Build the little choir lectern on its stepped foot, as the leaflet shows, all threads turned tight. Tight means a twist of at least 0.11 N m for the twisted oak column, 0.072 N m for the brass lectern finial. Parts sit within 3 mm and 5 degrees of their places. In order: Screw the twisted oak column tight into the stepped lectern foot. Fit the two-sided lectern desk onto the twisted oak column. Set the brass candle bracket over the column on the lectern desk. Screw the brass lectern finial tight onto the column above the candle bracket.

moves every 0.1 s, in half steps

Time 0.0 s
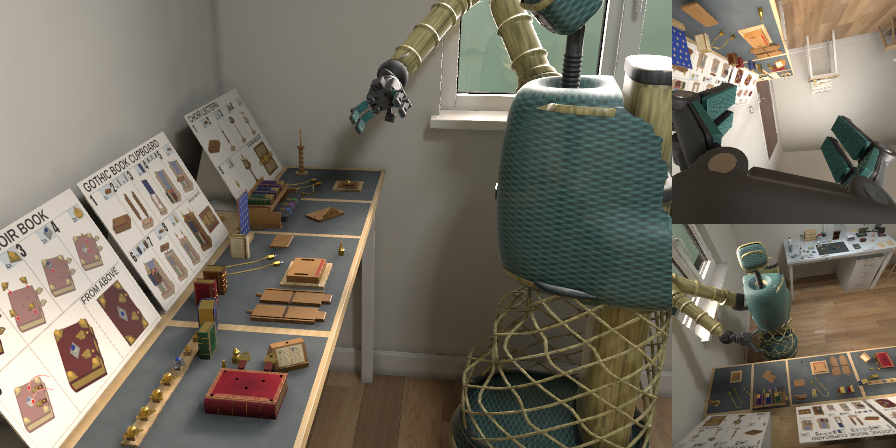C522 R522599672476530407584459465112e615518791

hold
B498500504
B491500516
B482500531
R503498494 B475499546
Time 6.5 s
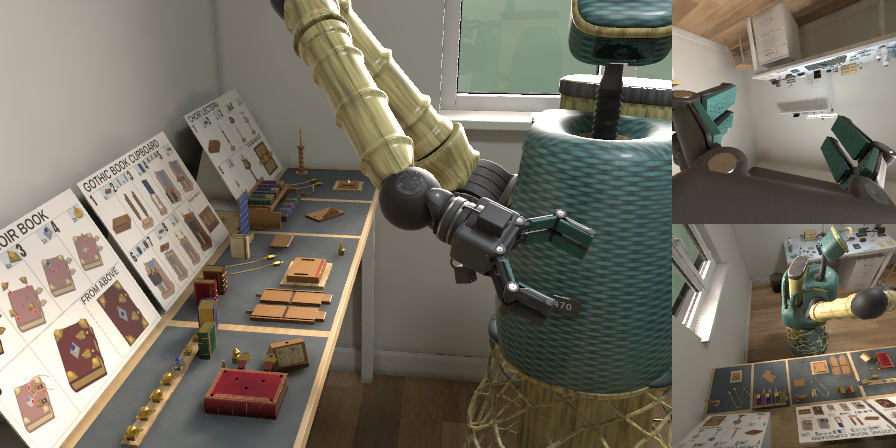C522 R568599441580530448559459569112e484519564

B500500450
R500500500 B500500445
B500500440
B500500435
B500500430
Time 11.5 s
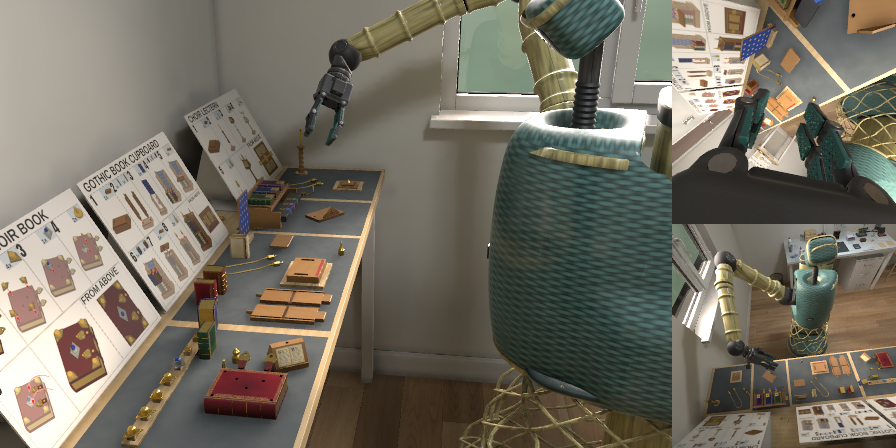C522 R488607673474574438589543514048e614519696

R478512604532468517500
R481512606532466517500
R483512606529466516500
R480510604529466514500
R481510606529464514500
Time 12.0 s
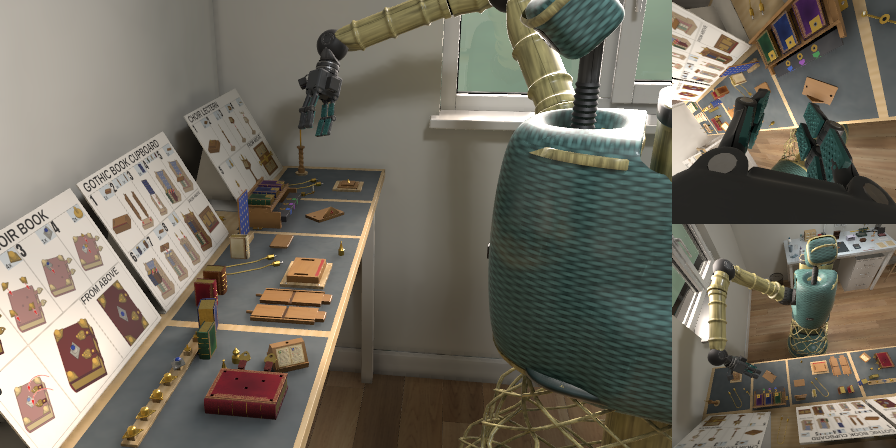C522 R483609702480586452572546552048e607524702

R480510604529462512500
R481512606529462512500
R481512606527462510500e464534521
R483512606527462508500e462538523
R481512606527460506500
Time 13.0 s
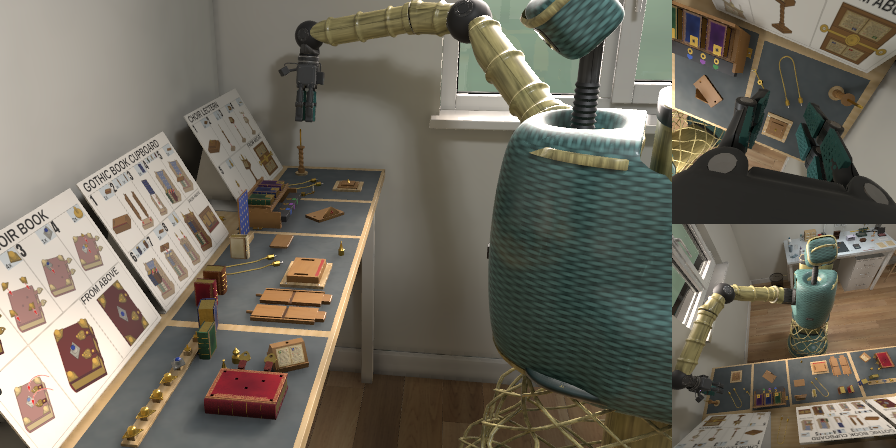C522 R474615759494599485506516599048e585544711

R482510598522460498500
R483510592520462496500
R488508577518468497500
R487506559514476497500
R491502539510484499500
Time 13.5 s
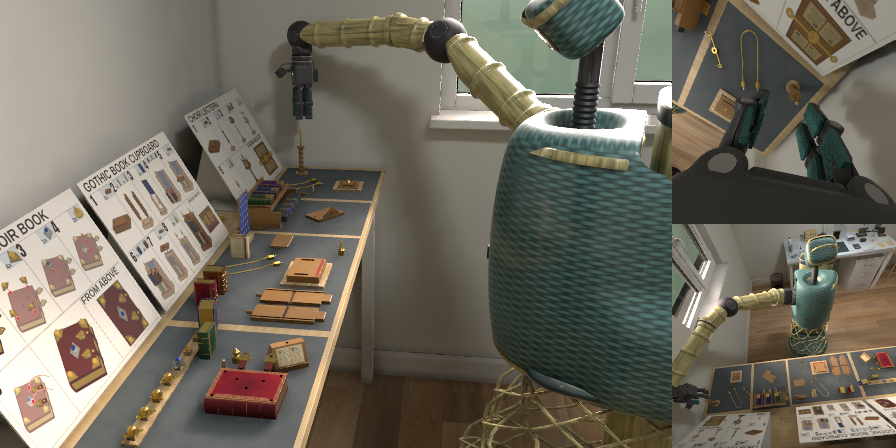C522 R471616780500600498478502598048e570557711

R492502523506488500500
R497502510504494500500
hold
hold
hold
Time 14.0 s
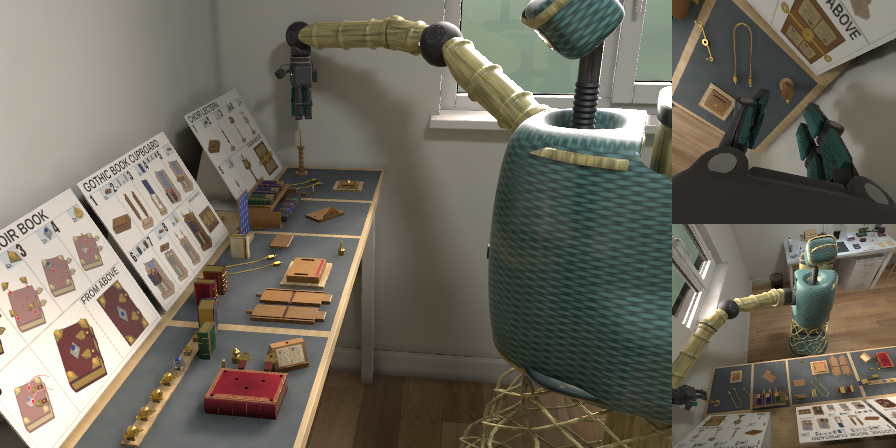C522 R470617782500600500475500597048e567559711

hold
hold
R502498500
hold
R502496500
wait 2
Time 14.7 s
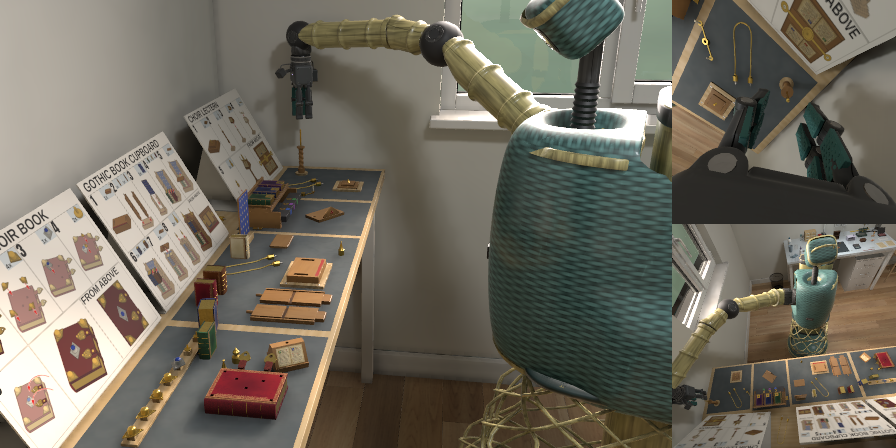C522 R470617783500600500475500597048e568559711

R498498496
R500498498
Re504504506
R500498498e509512513
Re512518519
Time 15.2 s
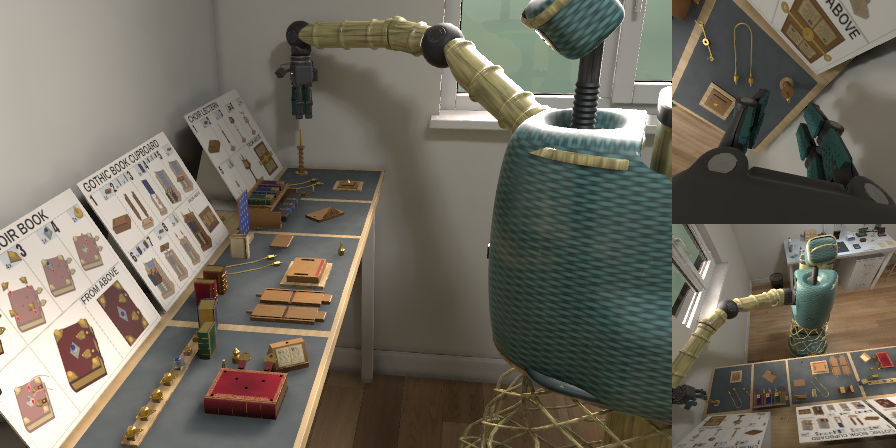C522 R470616782500600500475500597048e569560713

Re514522521
Re514524521
R500498498e512524521
Re512524519
R502498500e512526519
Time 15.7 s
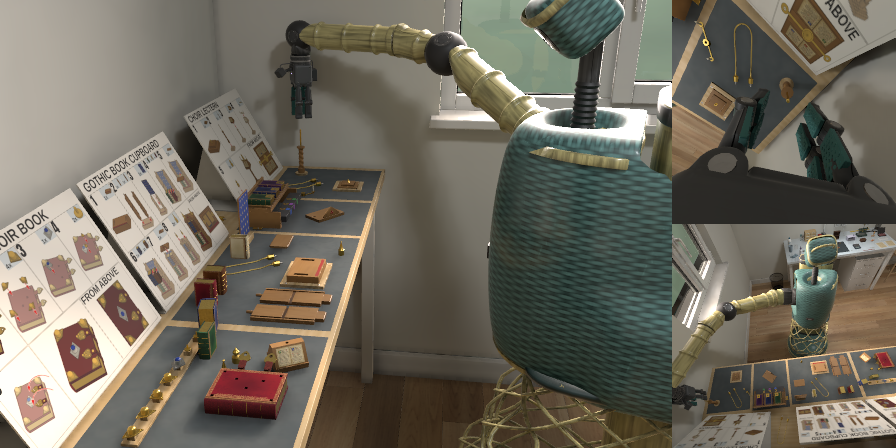C522 R470617782500600500475500597048e572566718

Re512528519
R500496500e509528515
Re505522510
R500498498
hold
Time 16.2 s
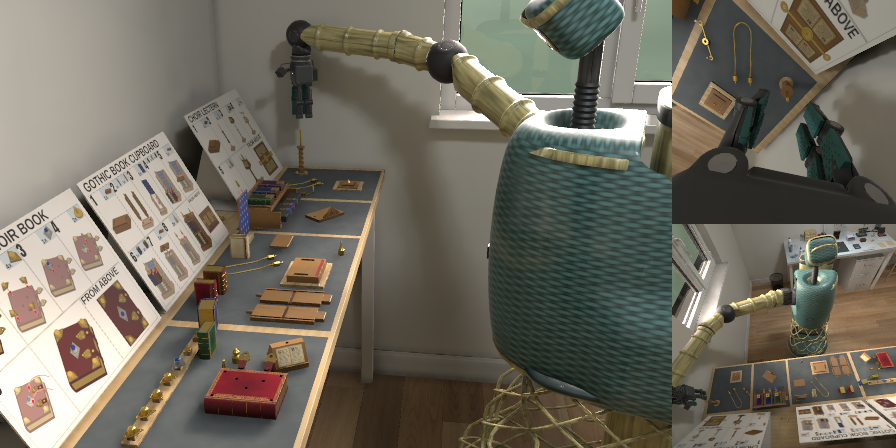C522 R470617783500600500475500597048e574572722

hold
R498510498502500500496
R494522498
R494536498
R494546500
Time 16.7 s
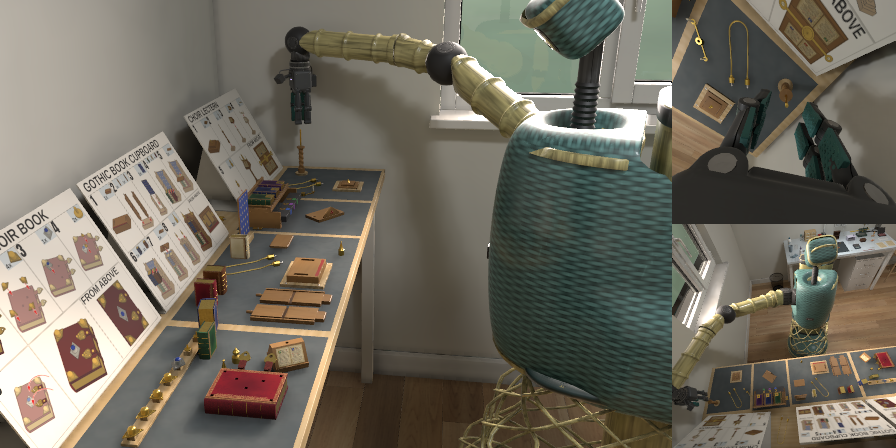C522 R469623783500600500475500597044e574573722

R496558502
R496568500e507532515
R498568498
R500562500
R500548498
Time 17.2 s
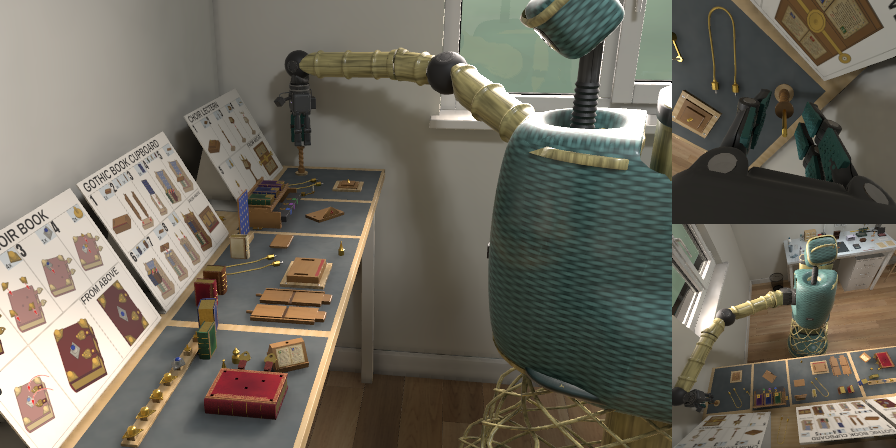C522 R469639783501600500475500597044e575580725

R500536498
R500522498
R500514498
R502506500
hold
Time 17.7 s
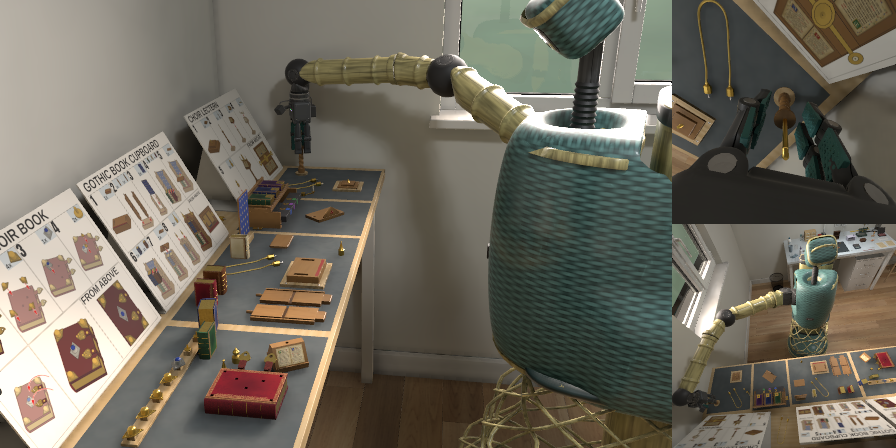C522 R469645783500600500475500597044e575582726

hold
R498498498
hold
hold
hold
R500498498500500500467
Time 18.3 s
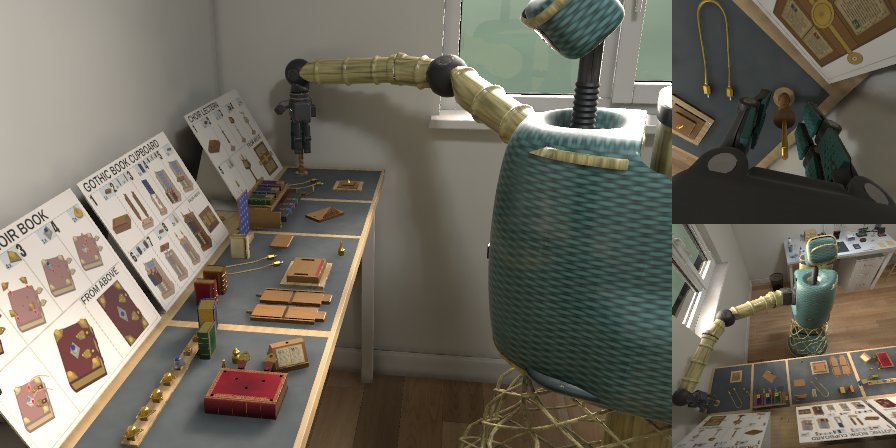C522 R468645783500600500475500597044e575582726

hold
hold
hold
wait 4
R500488498
R502476498
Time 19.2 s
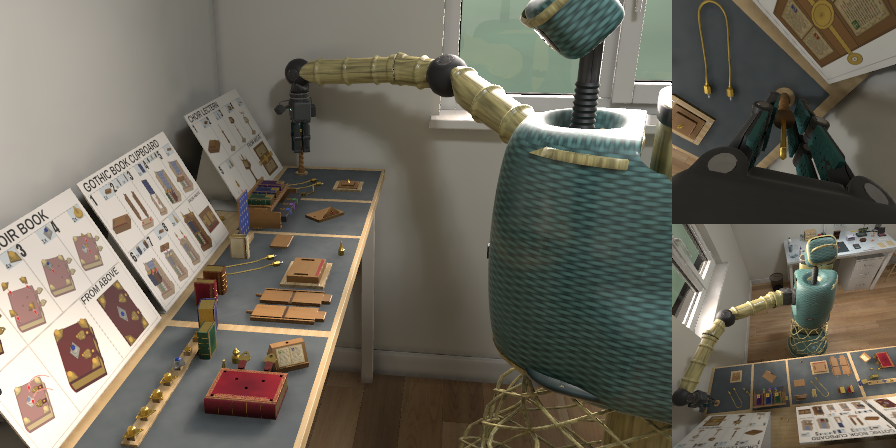C522 R468645783500600500475500597022e575582726

R505462494
R511452489500492500500
R518446480500462500500e533478507
R528448472500428500500e547480514
R539456461500410500500e564478519
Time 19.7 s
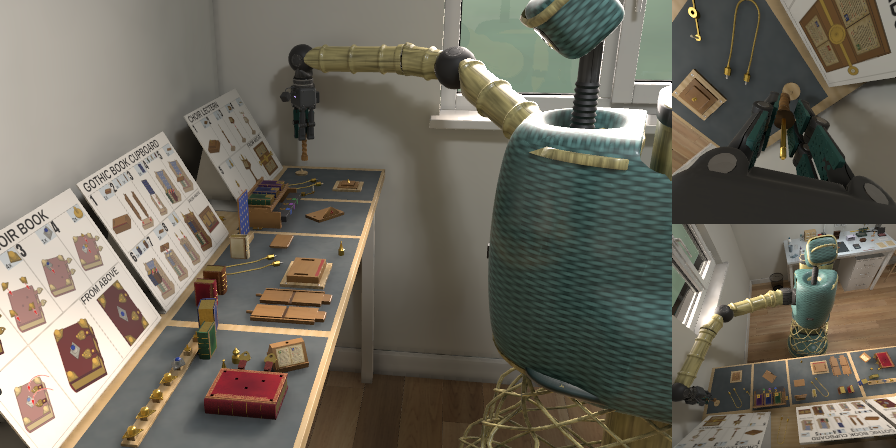C522 R472633780500600501449499586022e582576727

R548466452500404500500e578480522
R556476445500402500500e584490525
R559486441500404498500e584500525
R561494441498404498500e582504523
R561496439498402498500e580510522
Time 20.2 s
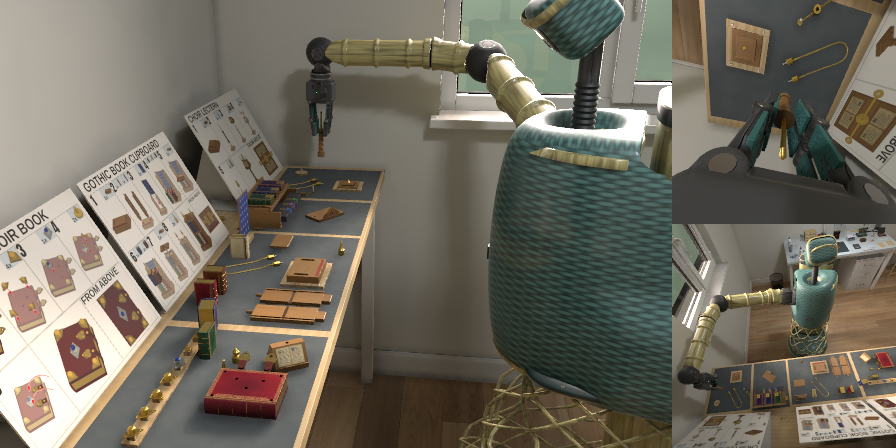C522 R487628766500600501401500513022e604574734

R563498441498402498500e578516520
R562502443500404500500e572522518
R554514449500406500500e562528517
R545524456500412498500
R533528465500424498500
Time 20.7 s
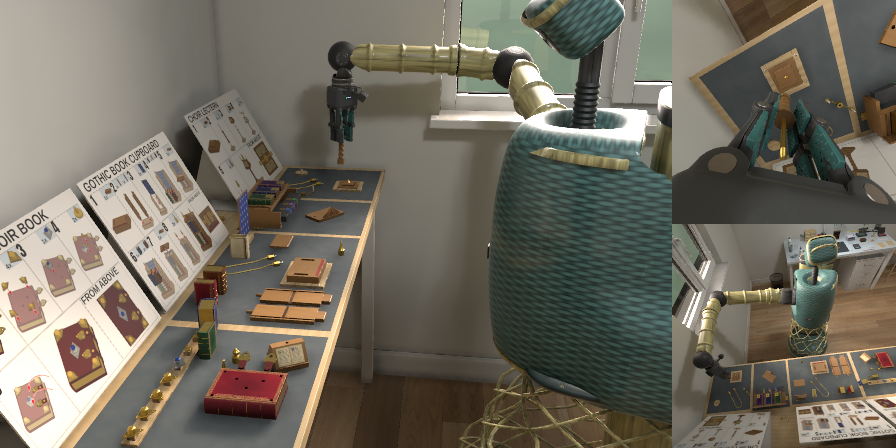C522 R502630752499600501427500432022e623579738

R524528474500438498500
R515526485498456498500
R507522491498472500500
R502512496500486500500
hold
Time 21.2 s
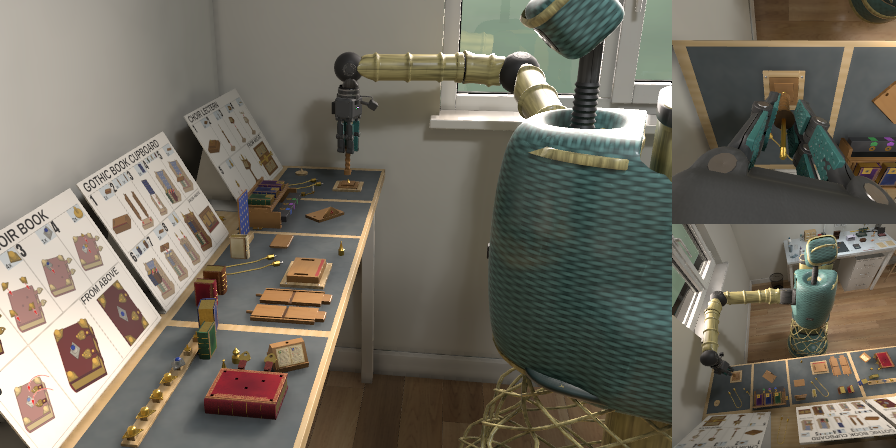C522 R506637748500600500457500410022e627582739

R498498496
R498498498500500500500
hold
hold
hold
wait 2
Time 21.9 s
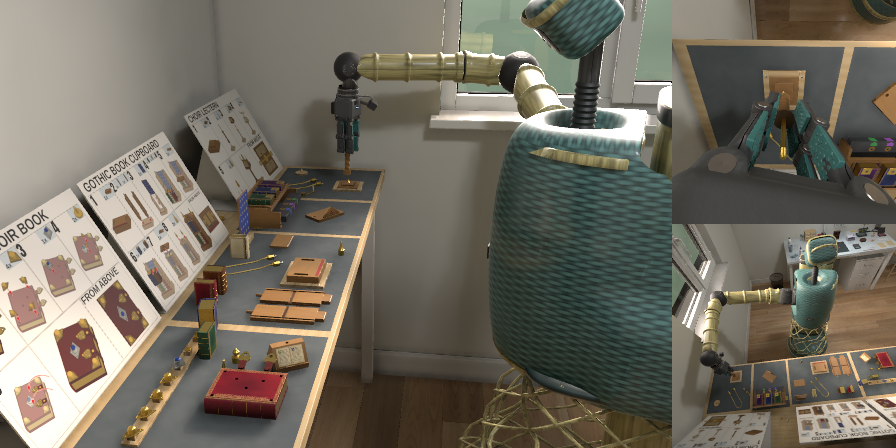C522 R506636748500600500457500410022e627582739

R498500496
hold
hold
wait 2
R502502500
R506506500
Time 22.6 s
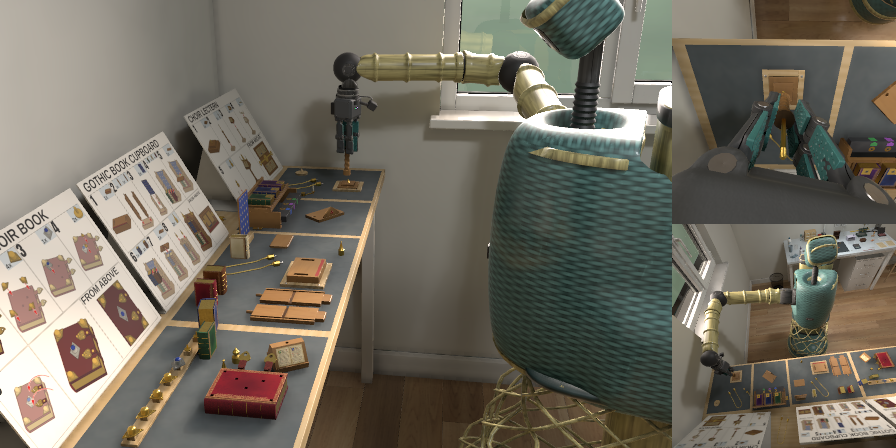C522 R506637748500600500457500410022e627582739

R506510500e506512503
R504510498
R502510498
R500510498
R500508500
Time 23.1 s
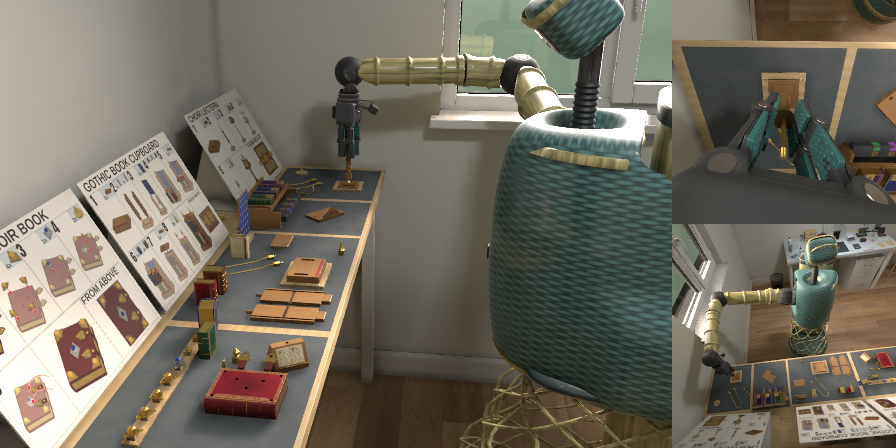C522 R507640748500600500457500410022e628584740

R502508500
R502508500
R500510498
R498510498
R500498498
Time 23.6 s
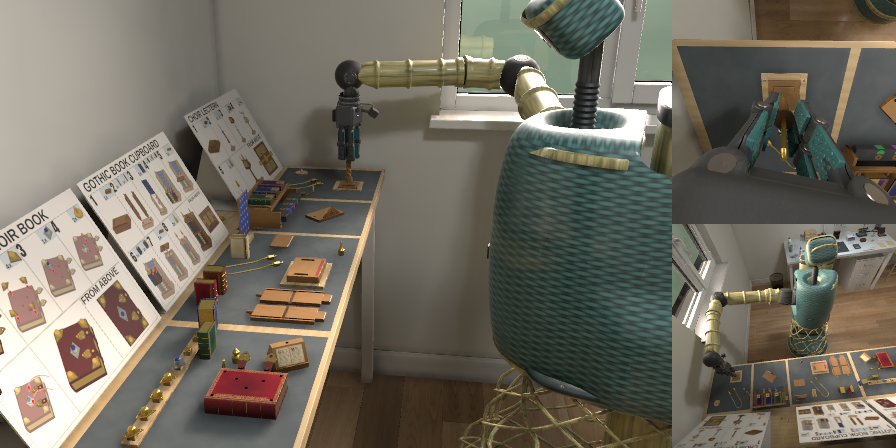C522 R507642748500600501457500410022e628585740

hold
hold
hold
hold
hold
R500498498500506500500
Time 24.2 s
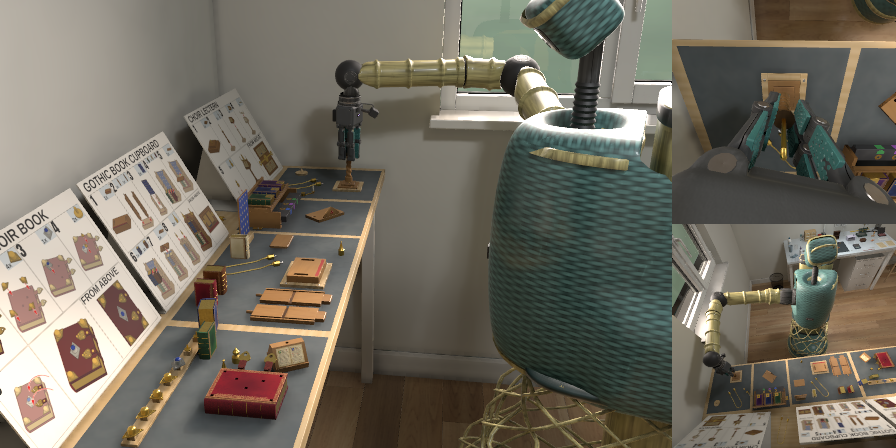C522 R507642748500600500457500410022e628585740

R500498498500544498500
R502500498498584498500
R502500498498602500500e502492498
R502498498500604500500
R500500498500604498500e498494498
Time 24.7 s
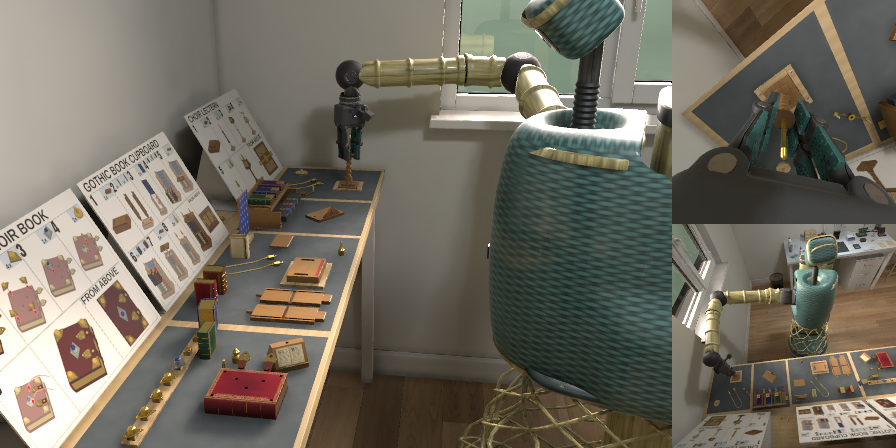C522 R507642748499600500409499460022e628582739

R500500496498604498500
R500500496498604498500
R500500496498604498500e498490496
R500500496500604498500
R500500498498606498500
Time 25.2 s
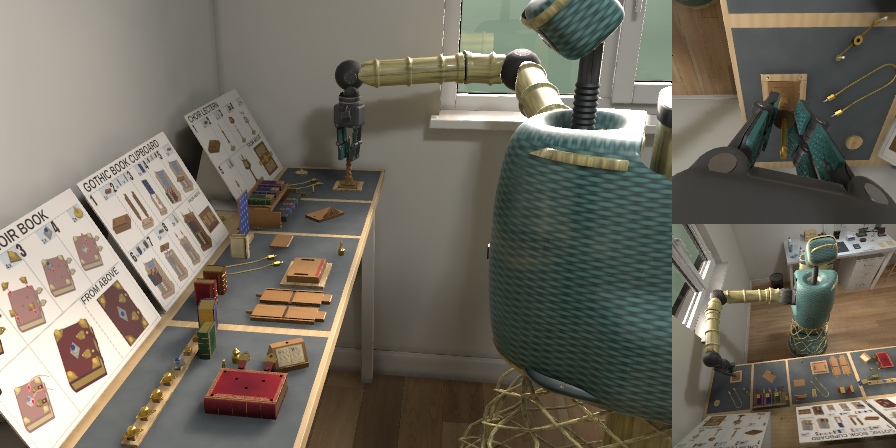C522 R507642748500600500415500553022e628580738

R500500498498606498500e498488496
R500500496498606498500
R498500496498604498500e498488496
R498500498498604498500
R500500498498606500500e498488496
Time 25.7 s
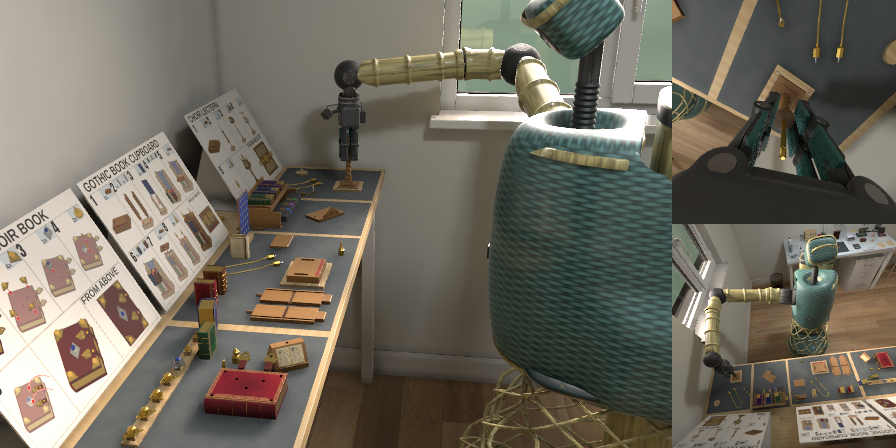C522 R506642748500600500498500600022e627576737

R500500498500604500500
R500500498498604500500e498484494
R498500498498604498500e496490496
R500500498498604498500
R500500500498606500500
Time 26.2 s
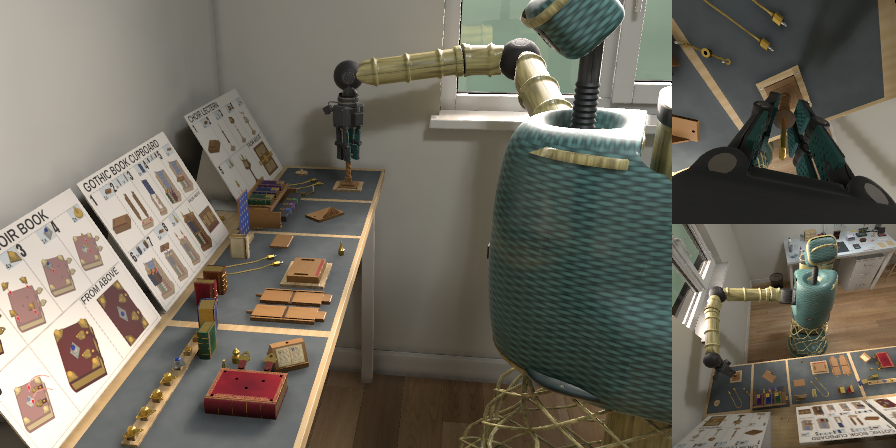C522 R506642748500600500582500558022e626572736

R500500500498606500500e499482492
R500500498500604498500
R500500498500604498500e495480492
R500500498500606498500
R500500500498606500500e495478490
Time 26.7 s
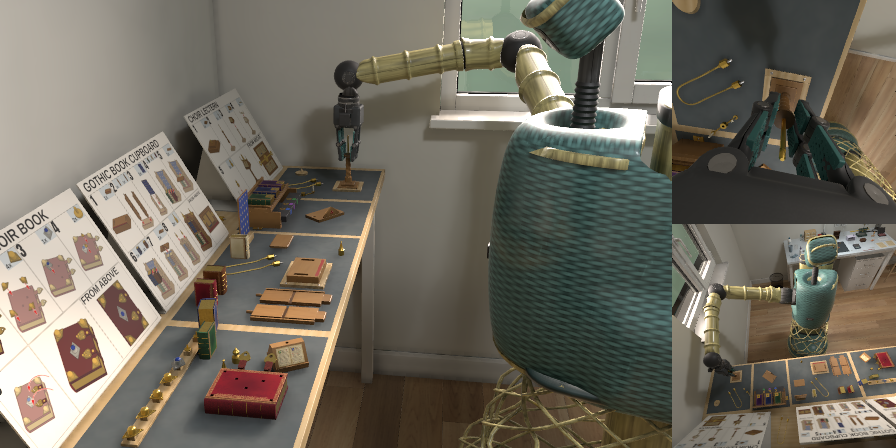C522 R506642748500600500593500463022e625566734

R500500498498604500500e497480490
R502500498498604498500
R502502498498598498500e493478489
R500500498500562498500
R500500498500522500500
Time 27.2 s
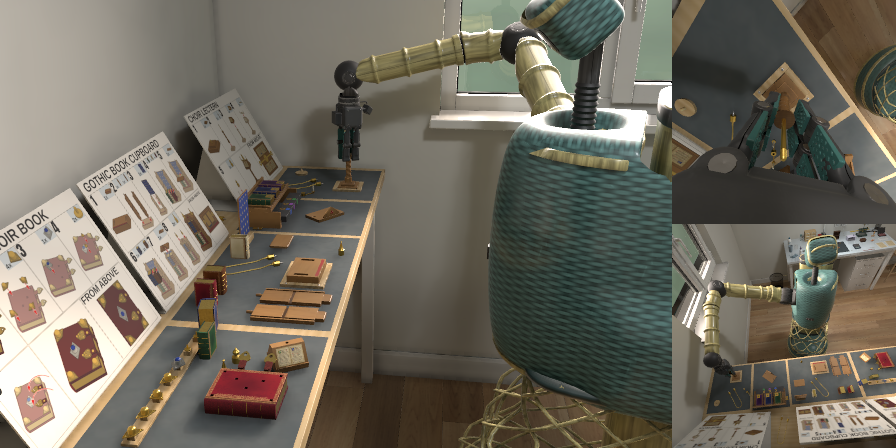C522 R507642748500600501534501406022e624561731

hold
hold
R500500498500456500510e503514508
R500500498500412500508
R500500498500394500500e507528513
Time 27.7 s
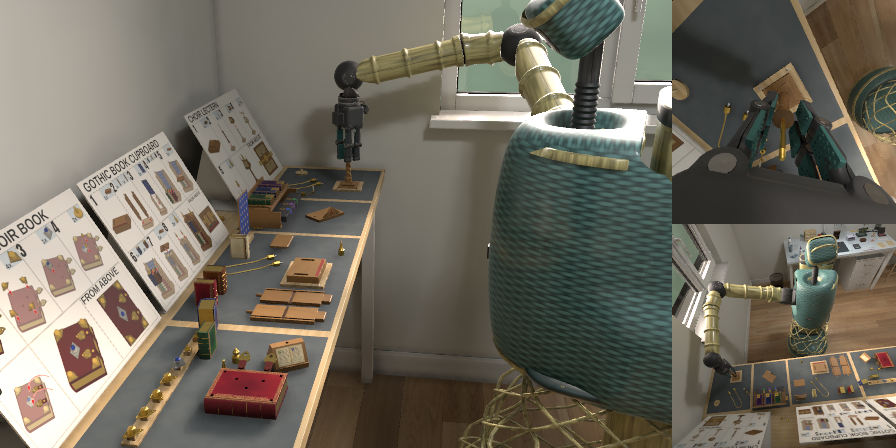C522 R507642748500600500560500420030e625563732

R500498498502392500500
R500498498502392500500e505526512
R500498498502394500500
R500500498500396500500e505524510
R500498498500396500500
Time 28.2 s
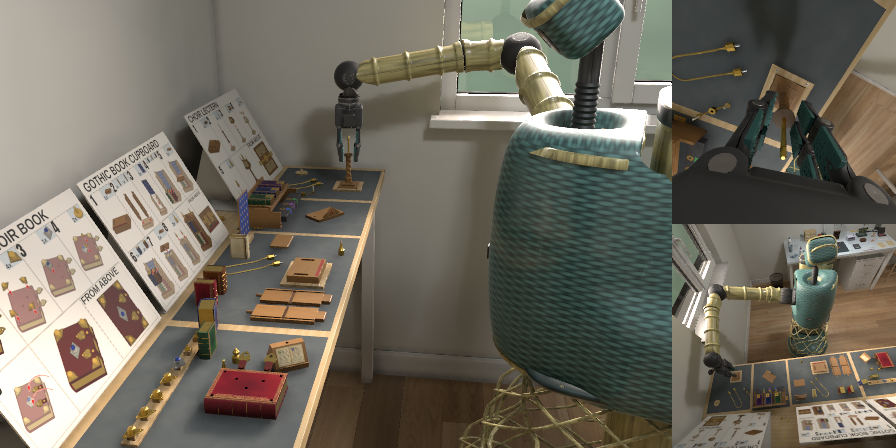C522 R506642748500600500600500508030e626570735

R500498500502398500500e505520508
R500498500502398502500
R500500498500398500500
R500498498502398500500e503520508
R500500498502400500500
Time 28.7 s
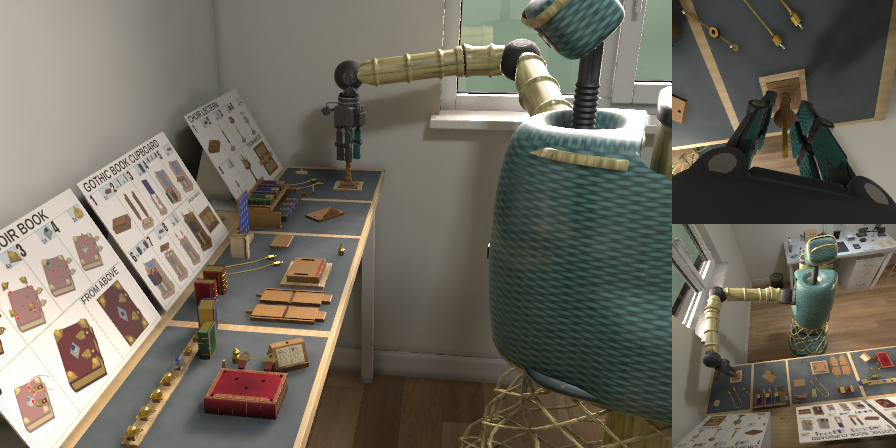C522 R506642748500600500551500586030e627574737

R502500500500400500500
R500498500502398500500e502512504
R500498498502398500500
R500500498502398500500e502516506
R500498498500398502500
